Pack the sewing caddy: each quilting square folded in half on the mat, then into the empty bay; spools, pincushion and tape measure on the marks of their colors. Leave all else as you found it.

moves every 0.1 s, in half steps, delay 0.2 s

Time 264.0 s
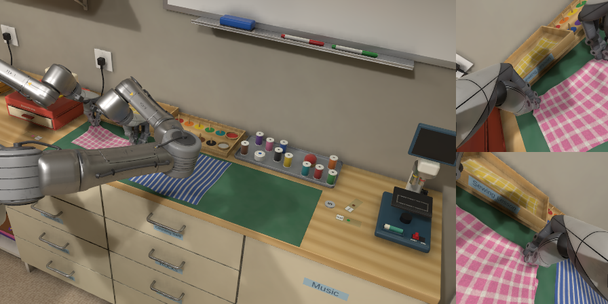C534 R432708563501600501551498586000t518546635i526554636m506553635r489551632e479656475 L392702583499600500445499417000t518453634i525446636m507444636r489449632e291626560

Rt504534482i493479490 Lt504466482
Rt504533482i494478489 Lt504466482
R500500500t504531483 Lt504466482
R501498502t504531483 Lt504466482
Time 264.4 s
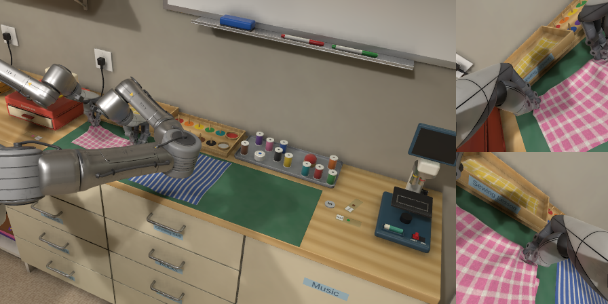C534 R433708563501600501551498586000t519550633i527555636m505547632r489551632e479656475 L392701583499600500445499417000t518453634i525446636m507444636r489449632e291626560

Rt504531483 Lt504466482
Rt504530483 Lt504466482
R500500500t504530483 Lt504466482
Rt504530483 Lt504466482
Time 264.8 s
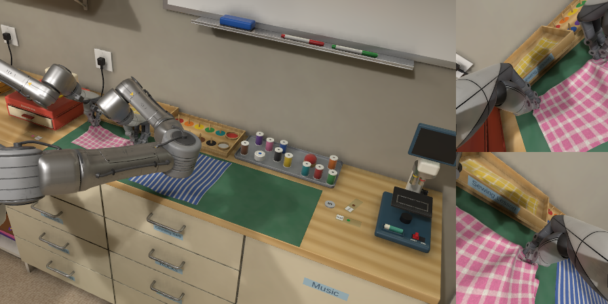C534 R433708564501600501551498586000t519551633i527556636m505546631r489551632e479656476 L392702583499600500445499417000t518453634i525446636m507444636r489449632e291626560

R502500499t504530483 Lt504466482
R502500501t504530483 Lt504466482
Rt504530483 Lt504466482
Rt504530483 Lt504466482
